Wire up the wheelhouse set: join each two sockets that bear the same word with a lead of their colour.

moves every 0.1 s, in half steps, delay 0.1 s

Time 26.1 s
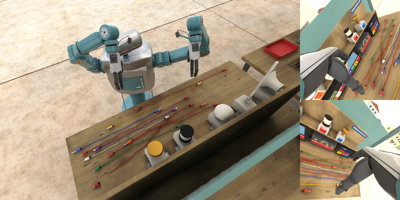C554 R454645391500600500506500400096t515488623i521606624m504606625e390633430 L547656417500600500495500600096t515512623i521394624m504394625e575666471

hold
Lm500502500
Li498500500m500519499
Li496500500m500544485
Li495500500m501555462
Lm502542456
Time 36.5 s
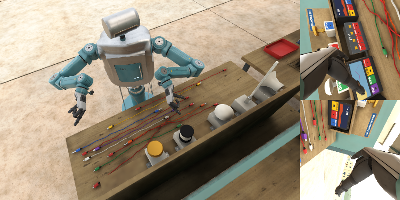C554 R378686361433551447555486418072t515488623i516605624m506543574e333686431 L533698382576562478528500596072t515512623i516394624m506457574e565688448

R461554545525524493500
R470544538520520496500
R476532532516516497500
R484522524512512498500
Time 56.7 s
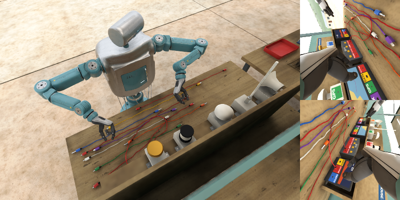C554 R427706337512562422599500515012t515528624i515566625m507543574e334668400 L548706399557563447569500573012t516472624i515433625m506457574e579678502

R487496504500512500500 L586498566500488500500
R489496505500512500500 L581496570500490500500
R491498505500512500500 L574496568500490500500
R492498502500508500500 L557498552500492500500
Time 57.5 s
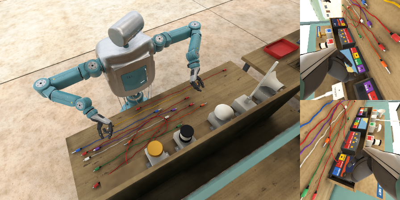C554 R424705338502562422600500502012t515528624i515566625m507543574e333667402 L573705420562563453560500580012t516472624i515433625m506457574e572668530

hold
B497502500
B488508499
B476516499
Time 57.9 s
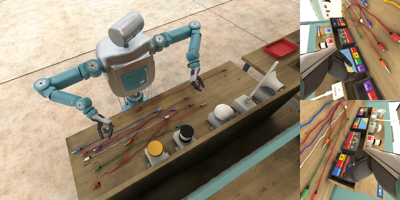C554 R424706340502562422600500502012t515528624i515566625m507543574e333667404 L573706421562563453560500580012t516472624i515433625m506457574e572668533

B464523499
B456529499
B452531498
B452531498
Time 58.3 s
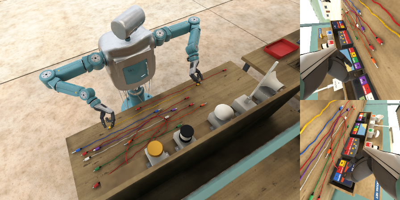C554 R425705362501562422600500502012t515528624i515566625m507543574e334667426 L574705442562563453560500580012t516472624i515433625m506457574e574668553

B456529499
B463524499
B474517499
B486509499
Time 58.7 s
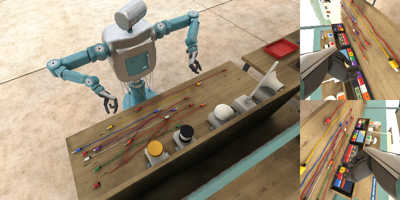C554 R426705382501562421600500501012t515528624i515566625m507543574e336667446 L576705462562563453561500579012t516472624i515433625m506457574e576668573

hold
hold
hold
hold
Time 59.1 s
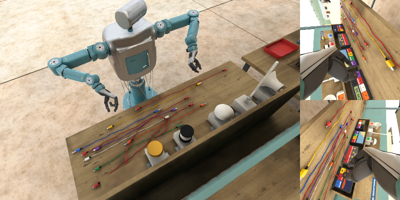C554 R426706383501562422600500501012t515528624i515566625m507543574e336667447 L576706462562563453561500579012t516472624i515433625m506457574e576668573

hold
hold
hold
R496502493500504500500t500499500i500501500 L493502490500496500500t499501500
R494504485500512500500 L484504475500490500500
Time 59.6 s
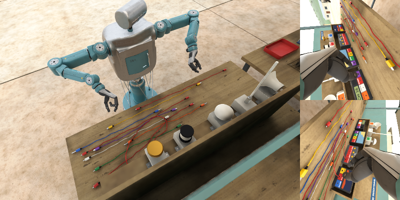C554 R426705383501562422600500501012t515528624i515566625m507543574e336667447 L576705462562563453560500580012t516472624i515433625m506457574e577668572

R487510470500520500500 L473510452500482500500
R482512460500528500500 L464514434500474500500
R478514452500534500500 L454514428500470500500
R478516452500534500500 L448512430499468498500
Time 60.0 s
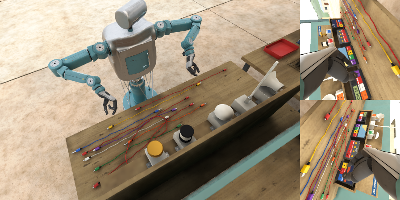C554 R422707376488562423599500485013t515527624i515567625m507543574e339670443 L569708452568563463548500588013t515473624i515433625m506457574e583678550

R475516451498534501500 L443514436499468498500
R475516451500536500500 L439516441499468498500e474546351
R476516449500536500500 L437516444500470500500e460534358
R476514447498534501500 L437514442499470498500
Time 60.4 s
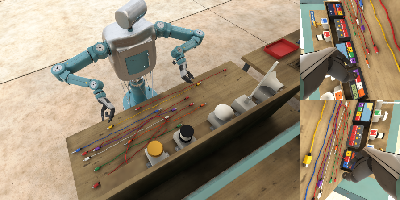C554 R417711366468562428591500460013t515527624i515567625m507543574e344675436 L558711439575563479527500596013t515473624i515433625m506457574e578688519

R476516447498534501500 L438514437499468498500
R473516445500536500500 L437516435500468500500
R473516445500536500500 L438518431500470500500
R473518445500534500500 L439520428501470498500
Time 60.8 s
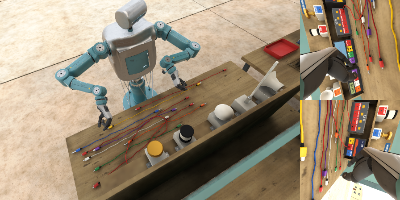C554 R410714354451562439578500437013t515527624i515567625m507543574e351680429 L545714426578562497503500600013t515473624i515433625m506457574e562693493

R474522447500532500500 L442522430499472498500e404502416
R474528449498530501500 L445528435500474500500e407500432
R478540454499528502500 L454538443498476501500
R482550460501526502500 L460550449500480500500
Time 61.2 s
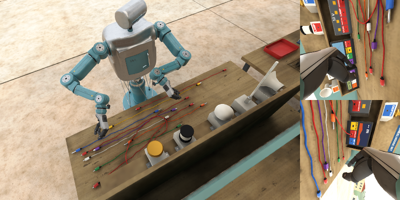C554 R404720344438562452561500421013t515527624i515567625m507543574e359685424 L533719412577562515482499598013t515473624i515433625m506457574e542694478

R483556465500522500500 L464560456500482500500e419510468
R485558471498518501500e531520486 L470560461500486500500e425498472
R489546478498512501500 L479546471498490501500e442496482
R494528487500508500500 L488528481498494501500
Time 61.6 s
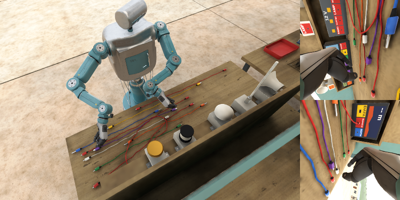C554 R401731337431561462548500412013t515527624i515567625m507543574e367690421 L526731404575561525469499595013t515473624i515433625m506457574e526694472

R496514495 L494516493
R499504498
L500502500
hold
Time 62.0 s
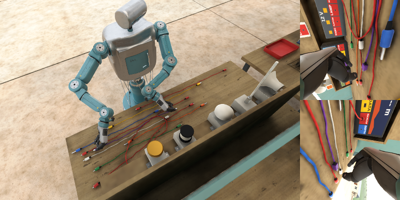C554 R400734336430562464546500411013t515527624i515567625m507543574e368691420 L525734402574561526467500594013t515473624i515433625m506457574e523695471

hold
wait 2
R499500498
hold
hold
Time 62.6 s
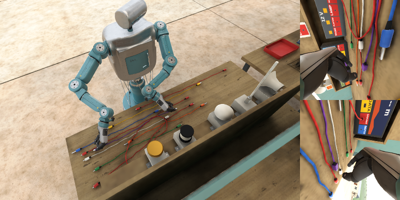C554 R400734335430562464546500411013t515527624i515567625m507543574e368691420 L525734402574562526467500595013t515473624i515433625m506457574e523695471

hold
R500510500 L500510500500498500500
R500522500 L501520502
R498532501500498500500 L501532502
R498536499 L502536501
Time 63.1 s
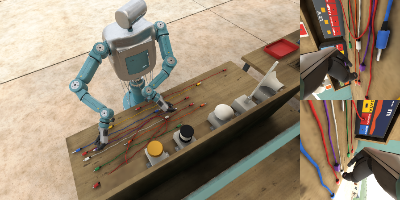C554 R400738335430562464546500411013t515527624i515567625m507543574e368692421 L525738403574562527466500594013t515473624i515433625m506457574e522697472

R498536501 L502536499
R500532500 L500532500500498500500
R500524500 L500522500
R500516500 L500514500
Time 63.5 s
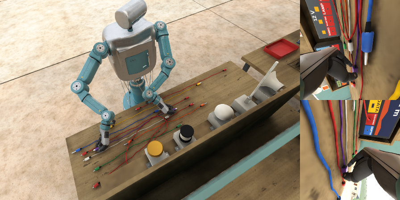C554 R400745335430562464547500411013t515527624i515567625m507543574e370695421 L525744403574561528465500594013t515473624i515433625m506457574e520699472

L500508500
hold
R500502500
Rt501503500i500497500 Lt500498500i500502500
Rt500505500i500495500 Lt500495500i500504500
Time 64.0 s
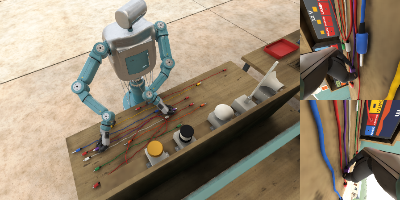C554 R400745335430562463547500412013t514527624i515567625m507543574e370695421 L525745403574562527466500594013t515473624i515433625m506457574e519700473

Rt501505500i500495500
Rt501505500i501495500 Lt500496500i500505500
Rt501505500i500495500 Lt500496500i500504500
Rt501505500i500495500 Lt500496500i501505500
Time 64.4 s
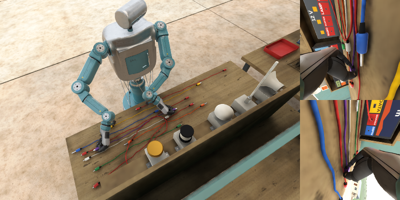C554 R400745336430562463547500412006t514531624i516561626m507543574e370695421 L525745403574562527466500594006t515468624i515438625m506457574e519700473

Rt501505500i500495500 Lt500496500i501505500
Rt502507498i501493498 Lt500498499i500503499
Rt502514496i502487496m500500497 Lt501492497i501508497m500499498
Rt503519494i503481493 Lt501486495i502513495m501500497
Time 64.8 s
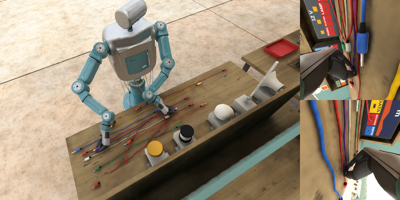C554 R400745336430562463547500412003t514532625i516558626m507543574e370695421 L525745403574562527466500594004t515467624i516440626m506457574e519700473

Ri503482493m500500497 Lt501485495i502514495
Rm500500497 Lt501485495m500500497
Rm500500497 Lm500500497
Rm500500497 Lm500500497
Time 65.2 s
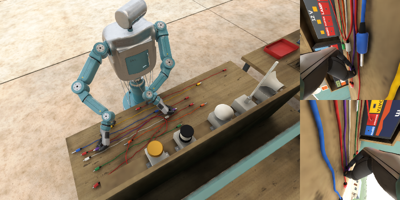C554 R400745335430562463547500412002t514533625i516557626m507544569e370695421 L525745403574562527466500594002t515465624i516441625m506456570e520700473

Lm500500497
Rm500500497
Lm500500497
L499500498
Rm500500497 Lm500500497
hold
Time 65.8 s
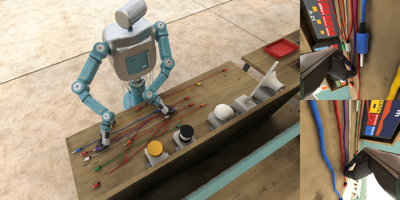C554 R400745335430562463547500412002t514533625i516557626m507544565e370695421 L525745403574562527466500594002t515465624i516441625m507456565e519700473

hold
R500490500m500501499 L500488500500502500500m500499498
R501476502500498500500 L501474502
R504458505499494498500 L502458506500506500500
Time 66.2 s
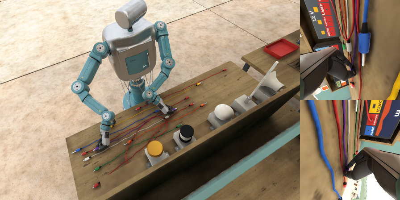C554 R400743336430562463547500412003t514533625i516557626m507545563e369694421 L525743403574562527466500594002t515465624i516441625m507455563e521699473

R506446513499492498500 L502448512502512499500
R511448524500486500500 L506450519502520499500
R516456533499480502500 L508458527504526499500e572484516
R520466538500476500500 L510468533504530499500
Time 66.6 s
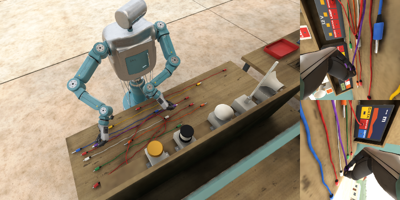C554 R402733340435561456556500417003t514533625i516557626m507545563e362690423 L526733406578561517480499598002t515465624i516441625m507455563e533696475

R521470542500476500500 L510470535504534499500
R521474544500474500500 L509474537506536498500
R521474544500474500500 L509474539506536498500
R521474542500474500500 L511474538506536498500
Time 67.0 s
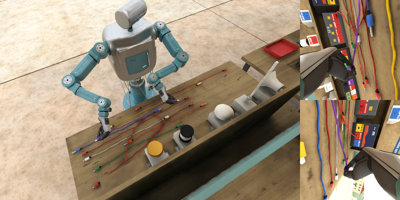C554 R407727349444561444571500429003t514533625i516557626m507545563e354685428 L528727413580560498506496600002t515465624i516441625m507455563e549694482

R521474542500474500500 L511474536504536499500
R521474542502474499500 L511474536504536499500
R521474542502472499500 L511474536504536499500e560472549
R521472542500472500500 L513472536504536499500
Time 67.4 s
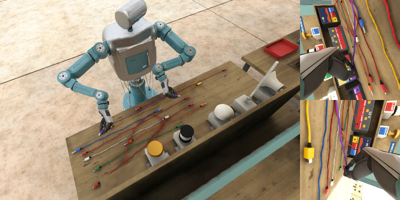C554 R412721357456562434583500445003t514533625i516557626m507545563e348680432 L530721420577559477533493594002t515465624i516441625m507455563e562690492

R521474542500474500500 L513474536506536498500
R521474542500474500500 L513474536506536498500
R521474542500474500500 L513474536506536498500
R521474542500474500500 L513472538504536499500
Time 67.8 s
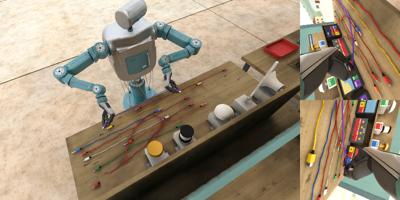C554 R417715366470561427592500462003t514533625i516557626m507545563e343675437 L533715427570559460557489582002t515465624i516441625m507455563e573684506

R521472542500474500500 L513474538504538499500
R520472540500472500500 L515474535504538499500
R520474540500472500500 L515472535504536499500t502486496i502514495
R520476538502474499500 L514474533506534498500
